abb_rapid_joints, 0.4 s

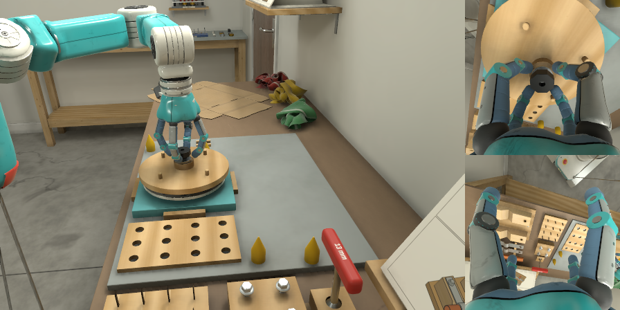R joints 116 50 -77 96 121 -97 -17, 404 -110 321, 0 0 -100, 0 100 0, 126, tips 0 -73 123, 72 0 123, 0 72 123, -72 0 123. L joints 46 87 -41 123 -88 89 150, 362 383 101, 0 0 -100, -22 98 0, 39, tips 0 26 123, 26 0 123, 0 -26 123, -26 0 123. Torso joints 442. Base. Camera 732 -188 425, -37 82 -45, 92 40 -2
T_ROB_R: MoveAbsJ [116.2,49.9,-76.9,95.6,120.9,-96.7,-17.5], vmax, fine, tool0;
T_ROB_R: g_MoveTo 126.1;
T_ROB_R: Set_thumb [0.0,-72.6,123.2];
T_ROB_R: Set_index [72.4,0.0,123.3];
T_ROB_R: Set_middle [0.0,72.4,123.3];
T_ROB_R: Set_ring [-72.4,0.0,123.3];
T_ROB_L: MoveAbsJ [45.6,87.1,-41.3,123.3,-87.8,88.9,150.1], vmax, fine, tool0;
T_ROB_L: g_MoveTo 38.7;
T_ROB_L: Set_thumb [0.0,26.4,122.7];
T_ROB_L: Set_index [26.1,0.0,122.7];
T_ROB_L: Set_middle [0.0,-25.6,123.1];
T_ROB_L: Set_ring [-25.8,0.0,123.0];
Set_torso [442.3];
Set_base [0.0,0.0,0.0];

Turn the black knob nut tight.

T_ROB_L: MoveAbsJ [45.6,87.1,-41.4,123.3,-87.9,88.9,150.1], vmax, fine, tool0;
T_ROB_L: g_MoveTo 16.2;
T_ROB_L: Set_thumb [0.0,20.8,121.7];
T_ROB_L: Set_index [19.1,0.0,121.7];
T_ROB_L: Set_middle [0.0,-17.6,121.4];
T_ROB_L: Set_ring [-17.7,0.0,121.3];
